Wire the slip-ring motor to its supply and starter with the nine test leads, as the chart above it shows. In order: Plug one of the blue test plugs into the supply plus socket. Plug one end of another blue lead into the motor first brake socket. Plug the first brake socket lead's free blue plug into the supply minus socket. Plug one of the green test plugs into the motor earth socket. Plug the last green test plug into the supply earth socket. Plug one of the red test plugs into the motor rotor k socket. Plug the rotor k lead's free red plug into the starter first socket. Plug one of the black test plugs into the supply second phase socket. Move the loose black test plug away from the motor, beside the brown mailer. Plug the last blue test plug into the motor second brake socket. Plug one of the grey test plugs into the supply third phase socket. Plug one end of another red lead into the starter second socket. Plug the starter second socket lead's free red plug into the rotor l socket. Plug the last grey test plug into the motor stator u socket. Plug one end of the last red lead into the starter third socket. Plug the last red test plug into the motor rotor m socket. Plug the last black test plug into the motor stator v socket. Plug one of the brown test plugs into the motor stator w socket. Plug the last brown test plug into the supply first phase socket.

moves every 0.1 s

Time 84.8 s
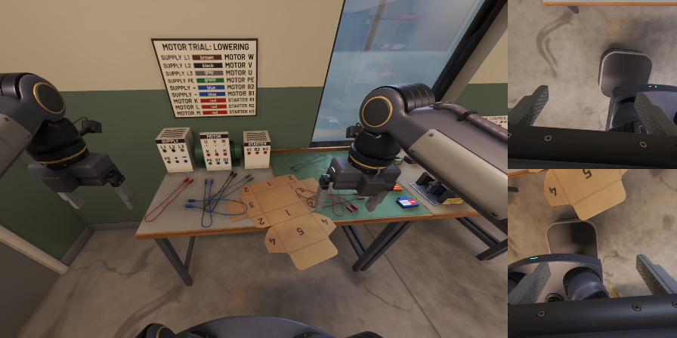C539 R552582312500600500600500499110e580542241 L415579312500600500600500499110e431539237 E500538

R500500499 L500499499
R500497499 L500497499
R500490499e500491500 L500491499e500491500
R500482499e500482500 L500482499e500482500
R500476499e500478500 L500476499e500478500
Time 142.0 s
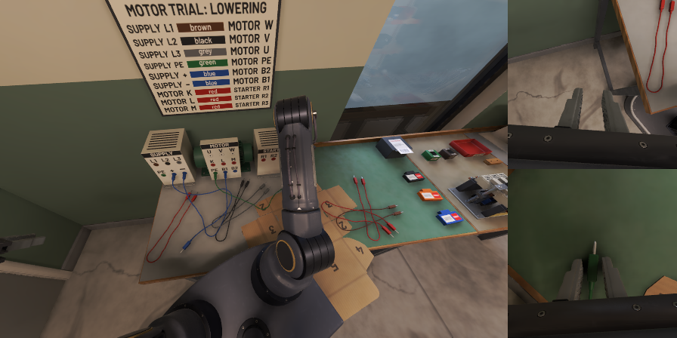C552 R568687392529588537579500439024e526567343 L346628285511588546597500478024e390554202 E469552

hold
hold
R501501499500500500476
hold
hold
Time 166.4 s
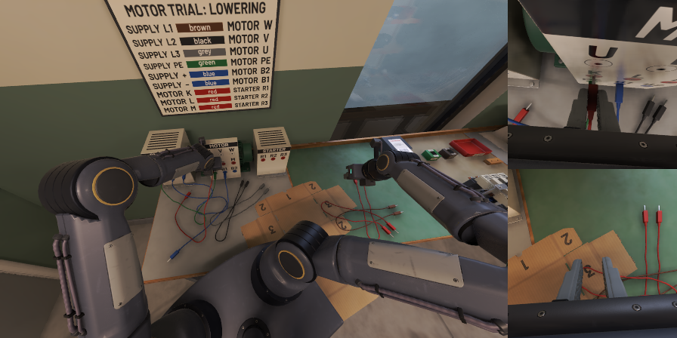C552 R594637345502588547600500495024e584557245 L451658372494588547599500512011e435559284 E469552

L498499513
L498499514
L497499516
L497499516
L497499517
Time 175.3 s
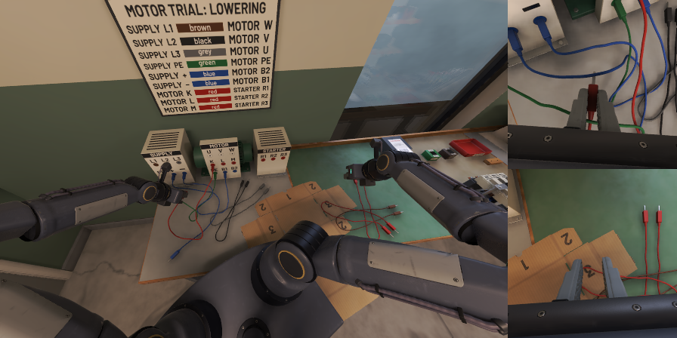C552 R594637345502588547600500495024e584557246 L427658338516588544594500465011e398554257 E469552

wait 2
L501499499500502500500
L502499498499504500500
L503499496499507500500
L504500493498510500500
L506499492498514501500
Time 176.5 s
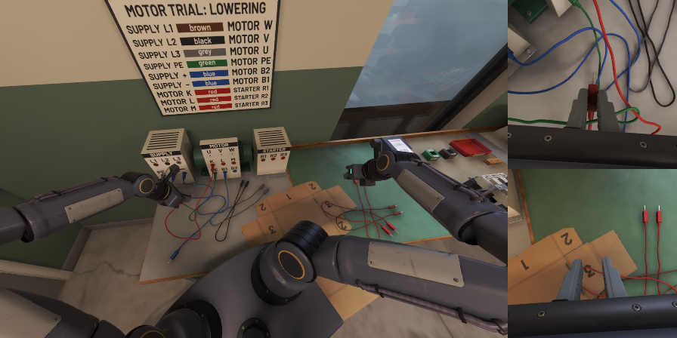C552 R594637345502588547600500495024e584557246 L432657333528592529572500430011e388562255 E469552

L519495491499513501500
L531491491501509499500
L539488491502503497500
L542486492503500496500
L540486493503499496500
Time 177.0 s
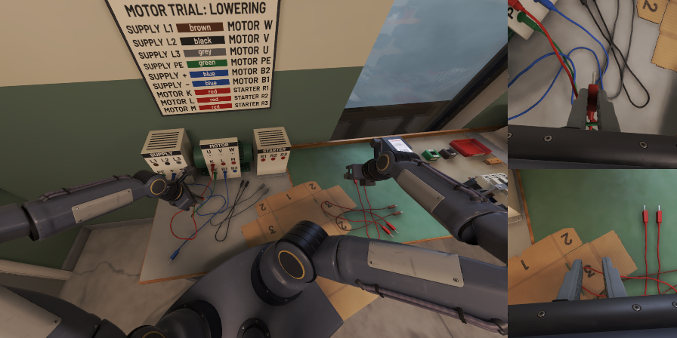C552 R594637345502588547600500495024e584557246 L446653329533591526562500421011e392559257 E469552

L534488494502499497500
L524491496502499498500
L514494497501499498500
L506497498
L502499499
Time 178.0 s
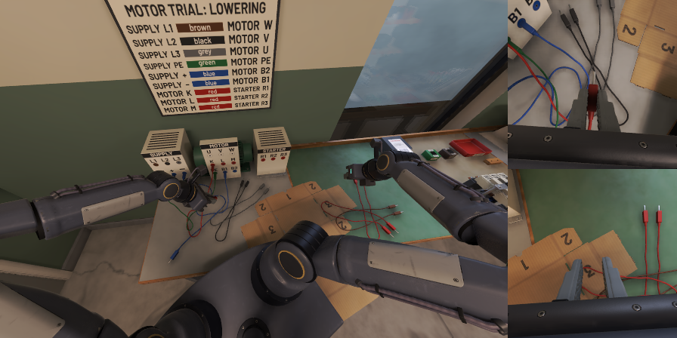C552 R594637345502588547600500495024e584557246 L460649327537588529563500422011e397556258 E469552

L505499501501498500500
L512499503501495500500
L525499506500491500500
L536499510500488500500
L546500514500484501500
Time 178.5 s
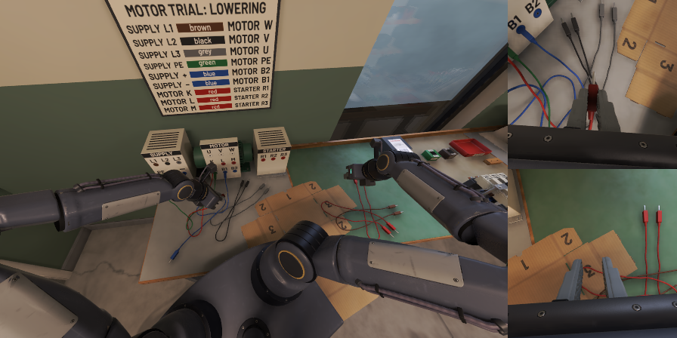C552 R594637345503588547600500495024e584557246 L470649330533588534572500430011e408551263 E469552

L551500515500482500500
L551499516501481500500
L548499517501480500500e567495512
L543499520500480500500e560502510
L538500522500480500500e556507509
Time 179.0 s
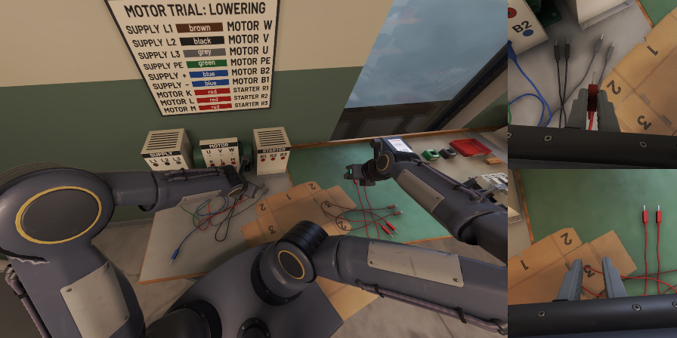C552 R594637345503588547600500495024e583556246 L496649340518588543592500460011e444547271 E469552

L532501524501481500500
L528502526501480500500
L522502528500480499500
L518503530500481499500
L514506533501482500500
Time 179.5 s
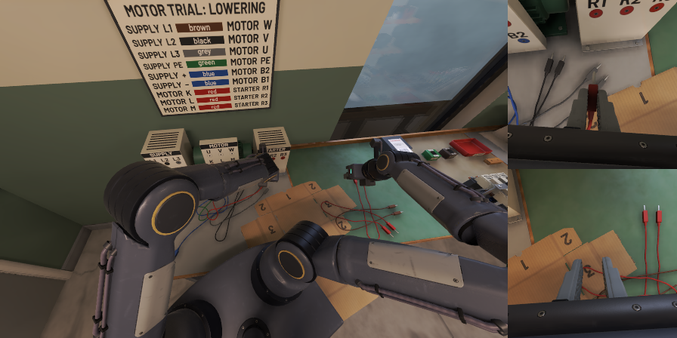C552 R594637345502588547600500495024e583556245 L510650355502589546600500495011e466556277 E469552

L512510536501483500500
L507515537500488500500
L499516534
L496511526
L496504516
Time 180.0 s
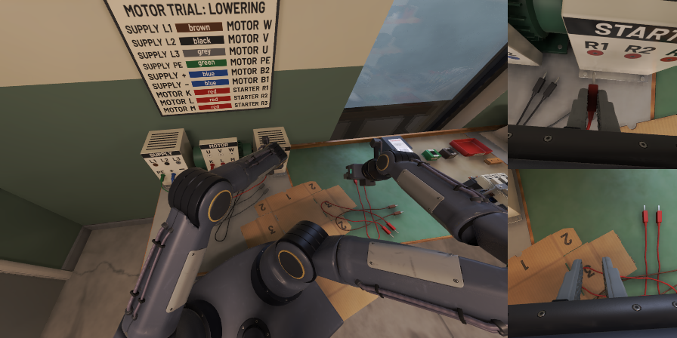C552 R594637345502588547600500495024e583556245 L513658372494589546599501512011e475572287 E469552

L499499507
L500499503501500500500
hold
L499499499
hold
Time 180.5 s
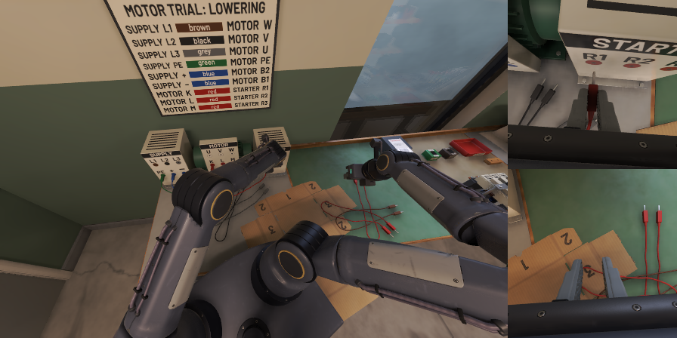C552 R594637345502588547600500495024e583556245 L513658375494588547599500512011e475574289 E469552

hold
L499499502
L498499505499500499500
L497499508
L497500509
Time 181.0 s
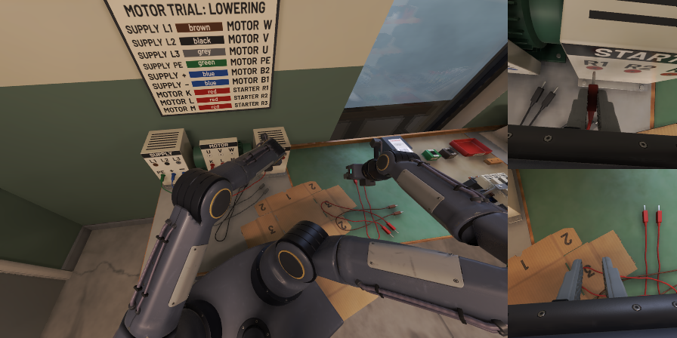C552 R594637345502588547600500495024e583556245 L512658377494589546599500512011e474576290 E469552

L499500510
L499499512
L498499514
L498499515
L497499516
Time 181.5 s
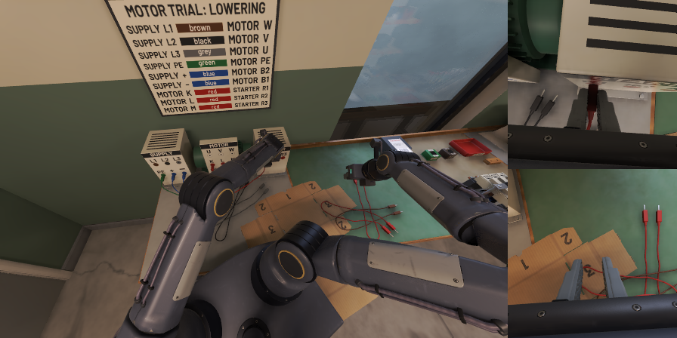C552 R594637345502588547600500495024e583557246 L512658383494589544599500513011e474583294 E469552

L497499516
L497499517
L497499516
L498499512
L498499508
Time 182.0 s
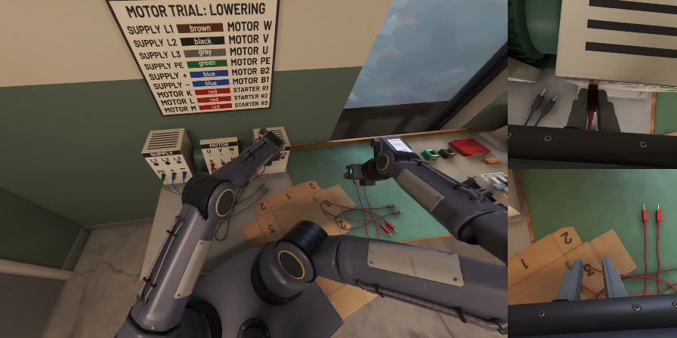C552 R594637346502588547600500495024e584557247 L512658384494590543599501512011e474584295 E469552

L499499503
L500499499
L500499499
hold
hold
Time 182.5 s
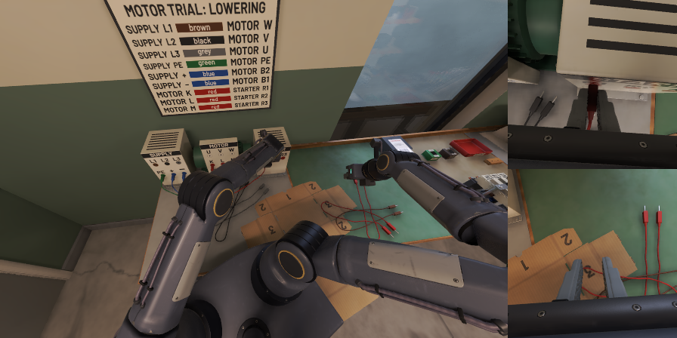C552 R594637345502588547600500495024e583557245 L512658382494589545599500512011e474581293 E469552

hold
L500499499501500500513
hold
hold
hold
L500498498500500500500
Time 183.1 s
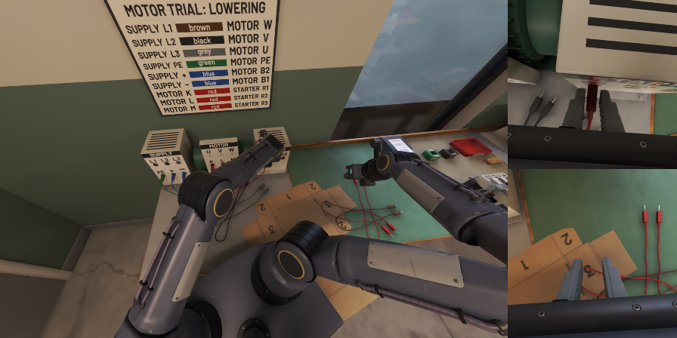C552 R594637345502588547600500495024e583556245 L512658382494589546599500512024e474581292 E469552

hold
L499496498
L499492497
L500481494
L500469490
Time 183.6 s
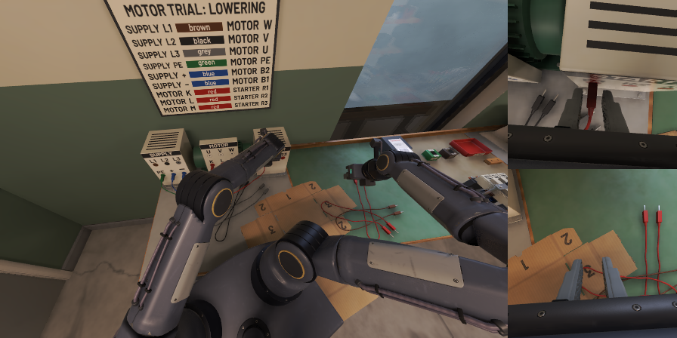C552 R594637345502588547600500495024e583556245 L512654381494589546599500513024e474578291 E469552

L498463487500501500500
L493462484500503500500
L482478484500508500500
L469506486500513500500
L459528487500516500500
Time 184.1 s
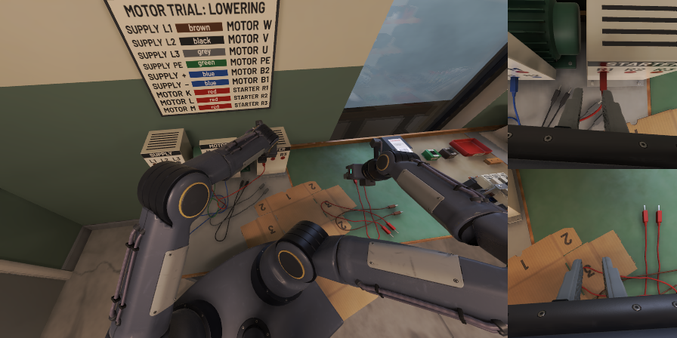C552 R594637345502588547600500495024e583557245 L504642374499589546600500501024e464563285 E469552

L458534488500516500500e457493504
L461536489500515500500
L466538492500514499500
L474540496500511499500
L484541500500507500500
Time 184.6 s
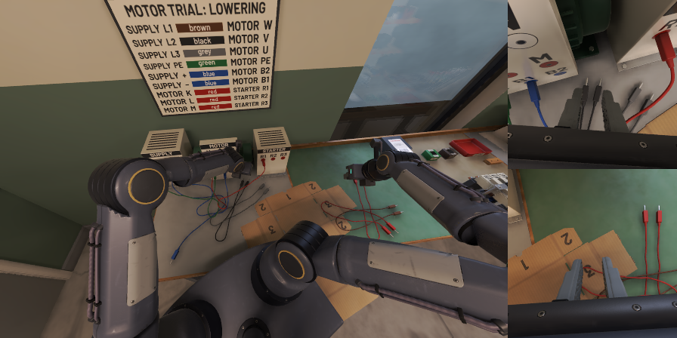C552 R594637345502588547600500495024e584557245 L486663370512588545597499475024e445565289 E469552

L493534502
L498522502
L500511501
L500504500
hold
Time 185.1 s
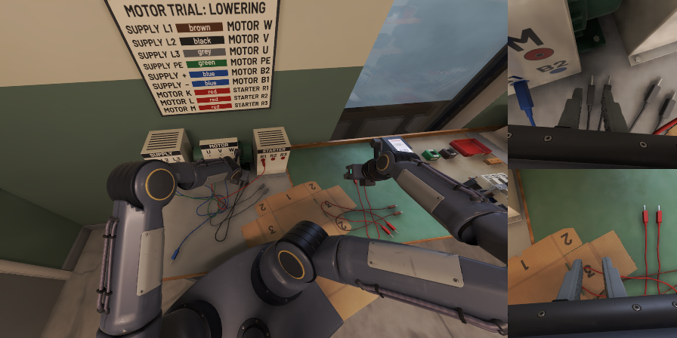C552 R594638345502588547600500495024e584557245 L484674371513588545596500473024e446571293 E469552

hold
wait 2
L500503502500501500494
L501509506
L501515509
L502518509
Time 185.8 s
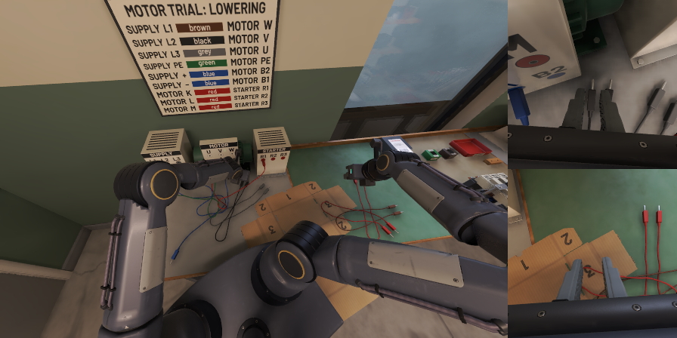C552 R594638345502588547600500495024e584557245 L485678374513589545596500472018e446575296 E469552

L502518506
L501517502501500500500
L499514499
L500512498
L500506498
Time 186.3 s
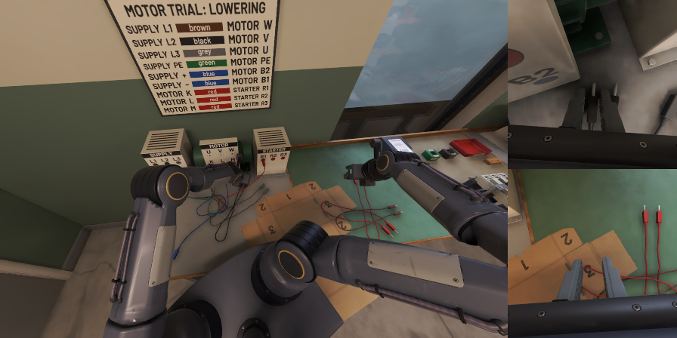C552 R594638345502588547600500495024e583556245 L485686375513588545596500472018e448581299 E469552

hold
L498499496
L497499492
L497500491
L498501492
